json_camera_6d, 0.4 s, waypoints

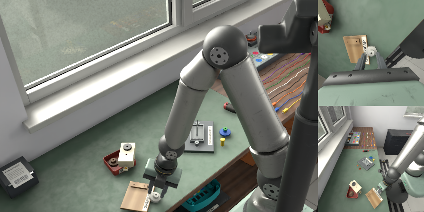R -8 279 1242, -20 74 65, 95 30 -5, 32. Base. Camera 1026, -6 -79 -61
{"arm": {"position": [-0.008, 0.279, 1.242], "rotation": [0.235, -0.604, 0.762, 0.951, 0.304, -0.053], "gripper": 0.032}, "base": [0.000, 0.000, 0.000]}

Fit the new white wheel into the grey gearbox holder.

{"arm": {"position": [-0.009, 0.291, 1.257], "rotation": [0.226, -0.605, 0.764, 0.953, 0.298, -0.046], "gripper": 0.032}, "base": [0.000, 0.000, 0.000]}
